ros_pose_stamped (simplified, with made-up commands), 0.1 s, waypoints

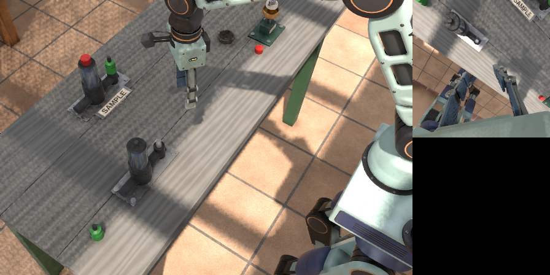R 534 108 1058, 0 1 -100, 80 -60 0, 61. Base. Camera 124 688 1882, 29 -49 -82, -83 -55 4
pose: {position: {x: 0.5341, y: 0.1083, z: 1.0580}, orientation: {x: -0.894, y: -0.448, z: -0.003, w: 0.003}}
gripper: {position: 0.0611}
base: {forward: 0.0000, left: 0.0000, turn_left: 0.000}

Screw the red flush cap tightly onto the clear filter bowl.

pose: {position: {x: 0.5286, y: 0.0445, z: 1.0480}, orientation: {x: -0.865, y: -0.502, z: 0.001, w: 0.001}}
base: {forward: 0.0000, left: 0.0003, turn_left: 0.000}
